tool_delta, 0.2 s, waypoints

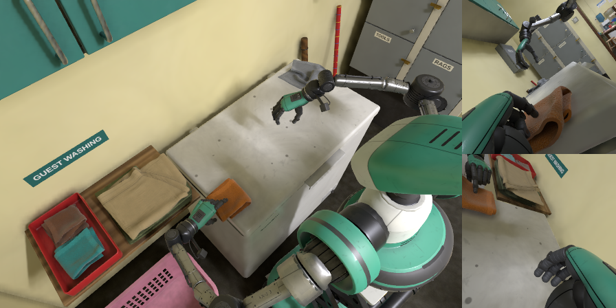R 184 906 770, -8 100 0, -100 -8 -4, 49, tips 15 15 124, 21 79 125, 4 79 125, -13 80 121, -28 81 109. L -85 1054 458, 42 78 47, -50 63 -60, 53, tips 15 0 125, 15 -93 126, 6 -44 74, -10 -40 66, -22 -39 60. Base. Camera 1906, -3 83 56, 100 4 0

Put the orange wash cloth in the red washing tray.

R500500500500500500499t500501500i500499500m500500500r500500500l500500500 L500504506499500501499t500500500i500501500m500500499r500499500l501500498 B500500500
